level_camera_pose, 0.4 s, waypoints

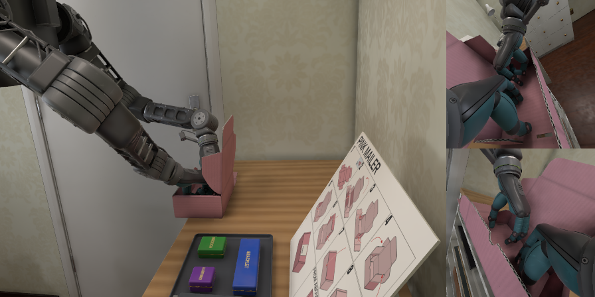R -86 449 977, 19 97 17, 89 -25 39, 0, tips 21 44 81, 18 47 124, 6 44 75, -10 40 66. L -73 445 1062, 5 100 -1, -11 1 99, 51, tips 15 -14 124, 21 -79 126, 4 -80 125, -12 -80 122. Base. Camera 1283, -2 28 96, 100 7 0
R478612494519597517589475539000t500500500i500500500m500500500r500500500 L482611516505600499489501599051t500500500i500500500m500500500r500500500 B500500500

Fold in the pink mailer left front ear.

R478616494518597518589476539000t501501501i500501500 L480615516504600499488502599035t500496501i501501500m500501500
